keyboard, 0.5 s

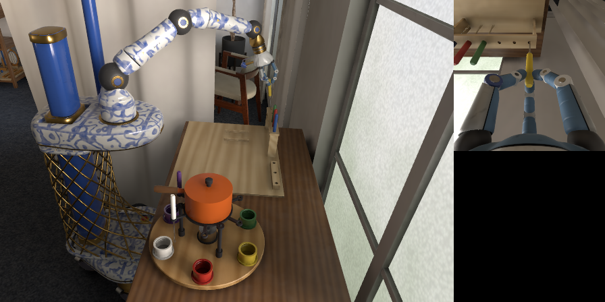R 229 567 1496, 39 92 -2, 50 -19 84, 9, tips 0 -13 146, 11 7 146, -9 5 145. Base. Camera 840, 3 54 84, 100 -5 0

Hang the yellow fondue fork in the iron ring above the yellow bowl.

> a18 r73 w1 x9
